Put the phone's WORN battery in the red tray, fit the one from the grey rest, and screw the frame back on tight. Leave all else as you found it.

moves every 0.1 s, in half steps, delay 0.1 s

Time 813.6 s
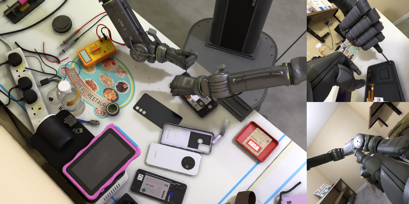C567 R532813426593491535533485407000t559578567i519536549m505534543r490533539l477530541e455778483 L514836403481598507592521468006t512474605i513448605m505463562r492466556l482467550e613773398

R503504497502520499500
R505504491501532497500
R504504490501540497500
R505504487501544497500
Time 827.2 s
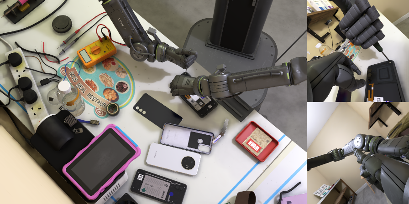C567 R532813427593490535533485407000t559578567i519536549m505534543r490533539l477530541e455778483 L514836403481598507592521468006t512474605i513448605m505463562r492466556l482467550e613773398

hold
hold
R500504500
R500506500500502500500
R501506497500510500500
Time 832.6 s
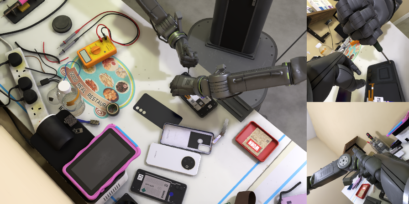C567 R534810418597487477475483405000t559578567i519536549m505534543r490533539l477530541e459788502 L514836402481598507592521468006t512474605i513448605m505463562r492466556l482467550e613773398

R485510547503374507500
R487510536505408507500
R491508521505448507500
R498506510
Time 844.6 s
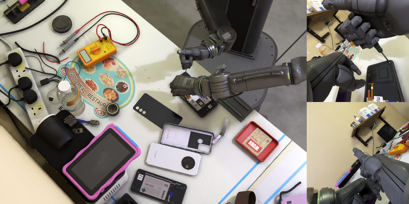C567 R518814407469491405407485532000t559578567i519536549m505534543r490533539l477530541e529818510 L514836402481598507592521468006t512474605i513448605m505463562r492466556l482467550e613773398

R494494502e491504478
R496492502e490502487
R499488503e495502493
R501490502500502500500e498500496
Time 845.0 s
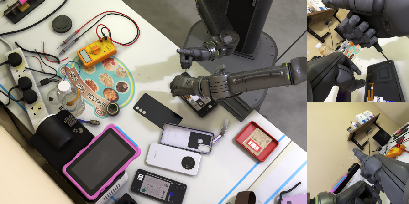C567 R517812407464490407408485537000t559578567i519536549m505534543r490533539l477530541e528818508 L514836402481598507592521468006t512474605i513448605m505463562r492466556l482467550e613773398

hold
hold
hold
R513498501500458500500e458498544
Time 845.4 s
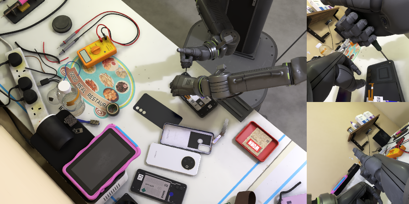C567 R517812407464490407409485538000t559578567i519536549m505534543r490533539l477530541e528818507 L514836402481598507592521468006t512474605i513448605m505463562r492466556l482467550e613773398

R527496502500414500500
R538496508500382500500e347480590
R544496516500372500500
R545498524500370500500
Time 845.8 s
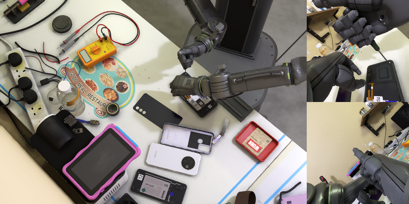C567 R524811407519490402403485482000t559578567i519536549m505534543r490533539l477530541e507816520 L514836403481598507592521468006t512474605i513448605m505463562r492466556l482467550e613773398

R541498531500368500500
R534500535500368500500
R523504540501368502500
R510506544503370503500
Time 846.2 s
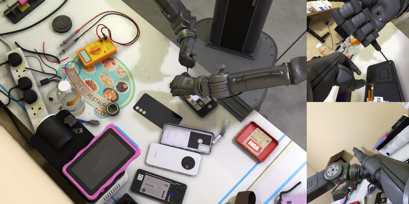C567 R533810414582487444442484420000t559578567i519536549m505534543r490533539l477530541e471800514 L514836402481598507592521468006t512474605i513448605m505463562r492466556l482467550e613773398

R500508546504370505500
R490508548502370506500
R485510547503374507500
R487510536503408507500
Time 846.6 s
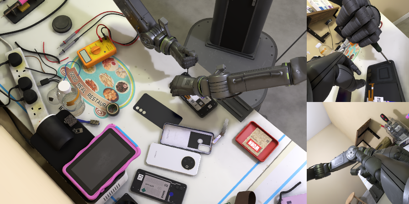C567 R533811423598488513511483402000t559578567i519536549m505534543r490533539l477530541e455781490 L514836402481598507592521468006t512474605i513448605m505463562r492466556l482467550e613773398

R491508521505448507500
R498506510
R502504504
R503504501
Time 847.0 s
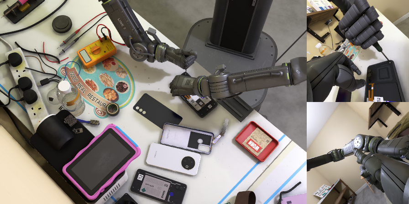C567 R532813427593490535533485407000t559578567i519536549m505534543r490533539l477530541e455778483 L514836403481598507592521468006t512474605i513448605m505463562r492466556l482467550e613773398

R503504501
hold
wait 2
R500502500
R499504498
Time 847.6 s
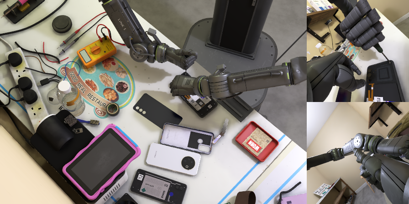C567 R532813426593491535534485407000t559578567i519536549m505534543r490533539l477530541e455778483 L514836403481598507592521468006t512474605i513448605m505463562r492466556l482467550e613773398

R499506498500502500500
R501506497500510500500
R502506495499520498500
R505506491499530498500
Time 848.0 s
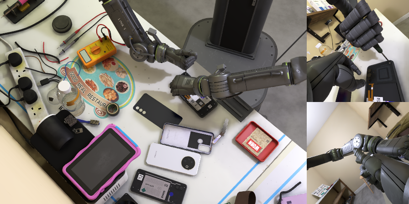C567 R532813426595491531529485406000t559578567i519536549m505534543r490533539l477530541e455778484 L514836403481598507592521468006t512474605i513448605m505463562r492466556l482467550e613773398

R505504487501538497500
R505504487501544497500
R505504485501546497500
R503504486501548497500
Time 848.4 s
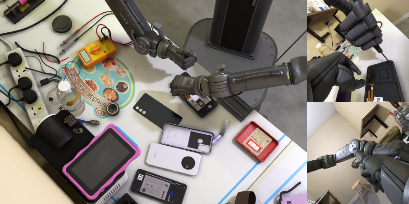C567 R533813423599491507506485401000t559578567i519536549m505534543r490533539l477530541e455781492 L514836403481598507592521468006t512474605i513448605m505463562r492466556l482467550e613773398

R503504486501548497500
R501504487499548498500
R500504485499548498500e527540549
R498504486499548498500
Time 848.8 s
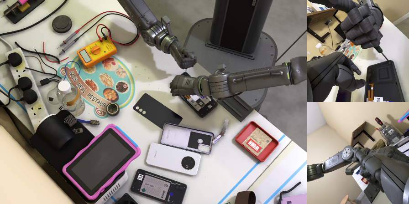C567 R533813419598491480479484404000t559578567i519536549m505534543r490533539l477530541e458787501 L514836403481598507592521468006t512474605i513448605m505463562r492466556l482467550e613773398

R498504486501548497500
R498504486501548497500
R496504486499550498500
R494504485499554498500
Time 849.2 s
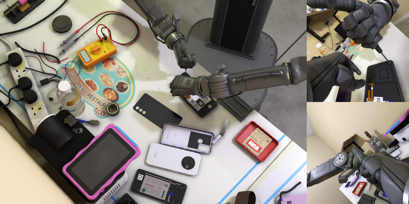C567 R532813415588491454453485413000t559578567i519536549m505534543r490533539l477530541e465795510 L514836403481598507592521468006t512474605i513448605m505463562r492466556l482467550e613773398

R492504486499558498500
R489504485501562497500
R489504485501564497500e612562544
R486504486501566497500
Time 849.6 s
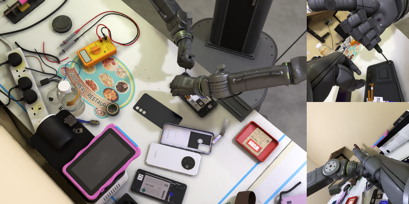C567 R530813412567490426426484434000t559578567i519536549m505534543r490533539l477530541e482806520 L514836403481598507592521468006t512474605i513448605m505463562r492466556l482467550e613773398

R484504487499566498500
R483504490500566500500
R483504490502566499500
R482504493501566497500
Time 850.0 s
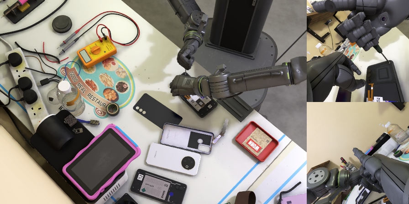C567 R526813409535491407407484467000t559578567i519536549m505534543r490533539l477530541e501814523 L514836403481598507592521468006t512474605i513448605m505463562r492466556l482467550e613773398

R481504495499566498500
R480504498499566498500
R480504498499566498500
R480504500499562498500
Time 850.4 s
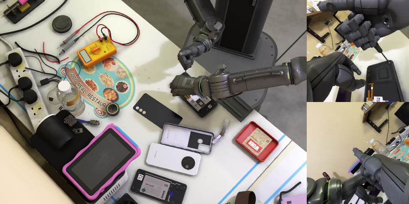C567 R521814407497491400401485504000t559578567i519536549m505534543r490533539l477530541e520817518 L514836403481598507592521468006t512474605i513448605m505463562r492466556l482467550e613773398

R481504501499556498500e572504450
R484504504499548498500e544504451
R489502505499538498500e519504453
R493498503497524499500e502504464
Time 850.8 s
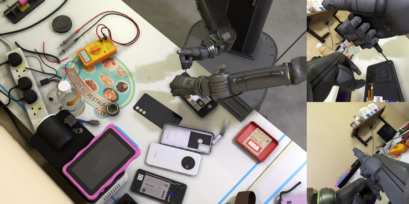C567 R518814407469491405407485532000t559578567i519536549m505534543r490533539l477530541e529818510 L514836402481598507592521468006t512474605i513448605m505463562r492466556l482467550e613773398

R496494502e493502477
R498492501e493502488
R499488503500502500500e495500493
hold
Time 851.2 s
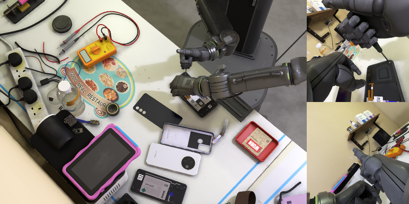C567 R517813407464490407408485537000t559578567i519536549m505534543r490533539l477530541e528818508 L514836402481598507592521468006t512474605i513448605m505463562r492466556l482467550e613773398

hold
hold
hold
R513496501500458500500e457500542
R529496501500414500500e397494574
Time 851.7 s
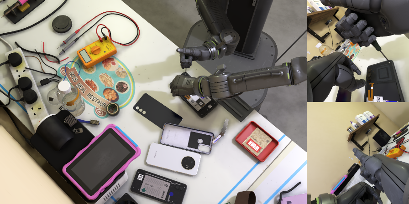C567 R517812407465491407408485537000t559578567i519536549m505534543r490533539l477530541e527818509 L514836402481598507592521468006t512474605i513448605m505463562r492466556l482467550e613773398

R540496507500382500500e349480589
R544496516500372500500
R543498525498370501500
R541498531498368501500
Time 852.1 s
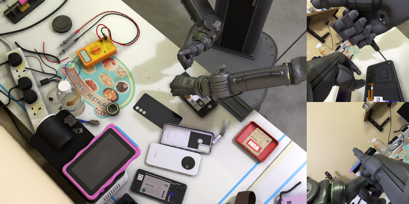C567 R525811408529490405405485473000t559578567i519536549m505534543r490533539l477530541e498813522 L514836403481598507592521468006t512474605i513448605m505463562r492466556l482467550e613773398

R534500535500368500500
R525502539503370501500
R511506543503370503500
R500508546504370505500
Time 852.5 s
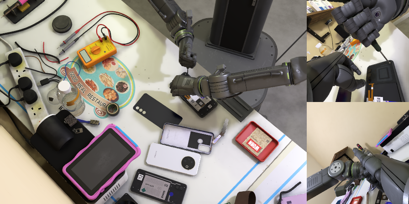C567 R534810415587487451450484415000t559578567i519536549m505534543r490533539l477530541e464794508 L514836402481598507592521468006t512474605i513448605m505463562r492466556l482467550e613773398

R490508548502370506500
R485510547503374507500
R487510536503408507500
R491510521503448507500
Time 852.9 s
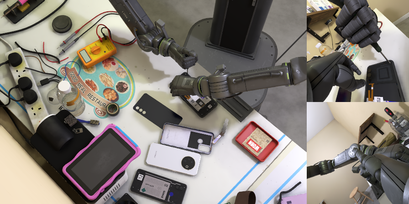C567 R533811424597489521519483403000t559578567i519536549m505534543r490533539l477530541e454779486 L514836402481598507592521468006t512474605i513448605m505463562r492466556l482467550e613773398

hold
R500504504
R501504502
R503504501
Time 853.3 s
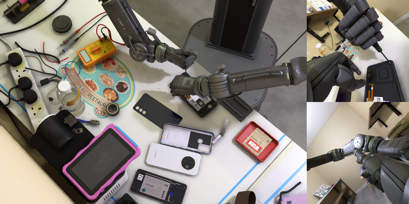C567 R532813426593491535533485407000t559578567i519536549m505534543r490533539l477530541e455778483 L514836403481598507592521468006t512474605i513448605m505463562r492466556l482467550e613773398

hold
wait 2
R500504500
R500506500
R501506497502508499500
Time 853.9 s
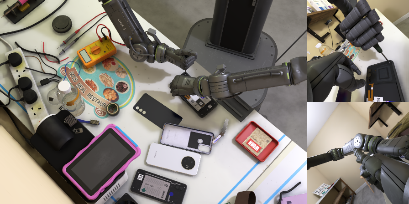C567 R532813426593491535533485407000t559578567i519536549m505534543r490533539l477530541e455778483 L514836403481598507592521468006t512474605i513448605m505463562r492466556l482467550e613773398

R504506494502520499500
R505506491501532497500
R506504489501540497500
R505504487501544497500
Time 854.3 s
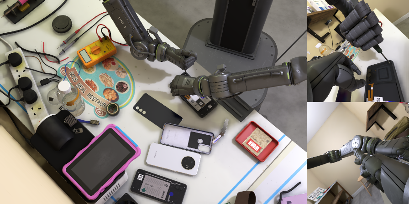C567 R533813425597492523522485404000t559578567i519536549m505534543r490533539l477530541e454779488 L514836403481598507592521468006t512474605i513448605m505463562r492466556l482467550e613773398

R505504485501546497500
R503504486501546497500
R503504486501548497500
R501504487501548497500
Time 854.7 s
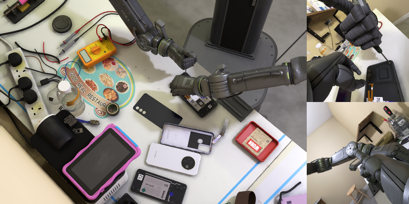C567 R533813421600492497496485401000t559578567i519536549m505534543r490533539l477530541e456784497 L514836403481598507592521468006t512474605i513448605m505463562r492466556l482467550e613773398

R501504487499548498500e527542549
R498504486499548498500
R498504486501548497500
R496504486501550497500
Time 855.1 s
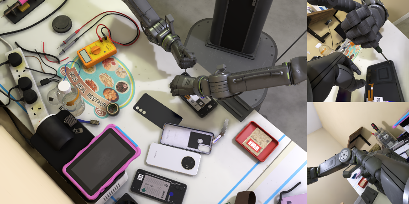C567 R533813418595491470469484406000t559578567i519536549m505534543r490533539l477530541e460791506 L514836403481598507592521468006t512474605i513448605m505463562r492466556l482467550e613773398

R496504486499550498500
R494504485499554498500
R493504483499558498500
R489504485501562497500
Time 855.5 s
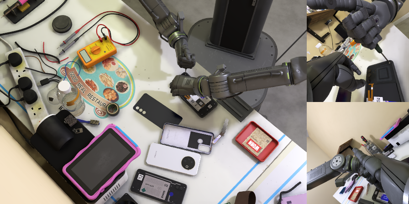C567 R532814414582491443443484420000t559578567i519536549m505534543r490533539l477530541e472801516 L514836403481598507592521468006t512474605i513448605m505463562r492466556l482467550e613773398

R488504486499564498500
R486504486499564498500e615554532
R484504487499566498500e616548518
R483504490501566497500e616540508
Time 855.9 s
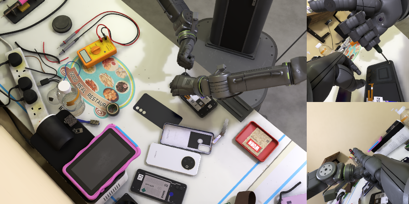C567 R529813410556491418418484446000t559578567i519536549m505534543r490533539l477530541e492811522 L514836403481598507592521468006t512474605i513448605m505463562r492466556l482467550e613773398

R481504491501566497500
R482504493501566497500
R480504493499566498500
R481504497499566498500
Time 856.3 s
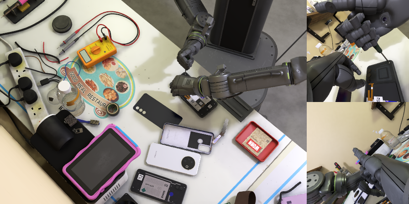C567 R524814408521491403403485480000t559578567i519536549m505534543r490533539l477530541e511816521 L514836402481598507592521468006t512474605i513448605m505463562r492466556l482467550e613773398

R480504498499566498500
R481504501499562498500
R481504501500556500500
R486504504499548498500e546504450
